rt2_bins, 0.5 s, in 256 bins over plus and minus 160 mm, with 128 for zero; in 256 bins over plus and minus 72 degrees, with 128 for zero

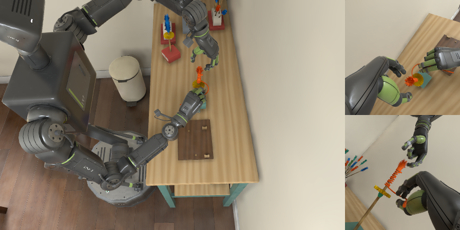R 537 73 174, 59 67 -45, 30 34 89, 6, tips 15 37 124, 25 57 126, 6 58 125, -10 41 59, -21 41 53. L 537 129 308, -33 12 -94, -88 32 35, 47, tips 14 -16 125, 24 -78 125, 6 -79 126, -10 -41 61, -21 -40 55. Base. Camera 471 -515 1056, -6 48 -87, 100 -2 -8

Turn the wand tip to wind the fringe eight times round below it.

0 128 128 128 128 128 128 102 128 121 127 127 135 127 127 136 127 128 129 131 128 127 132 82 158 158 128 127 147 123 128 128 128 128 128 128 128 128 128 128 128 129 128 128 129 128 128 128
